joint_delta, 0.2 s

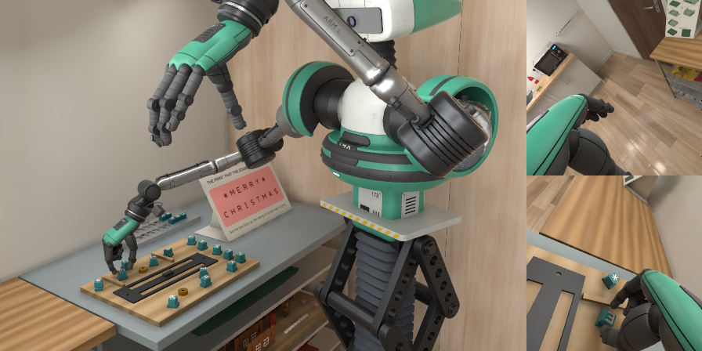R joints 3 55 -8 79 61 -43 -7, 471 -487 52, 0 0 -100, 100 2 0, 15, tips 15 26 124, 15 68 126, 7 43 74, -10 40 66, -21 39 60. L joints 98 38 -50 75 62 -103 26, 562 248 575, 0 0 -100, -100 0 0, 96, tips 15 12 123, 21 -106 124, 4 -106 125, -13 -107 122, -28 -104 102. Torso joints 423. Base. Camera 875 902 728, -51 -81 -29, -84 54 -3

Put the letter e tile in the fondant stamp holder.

R505490493486498510491499t500500500i500500500m500500500r500500500l500500500 B500500500
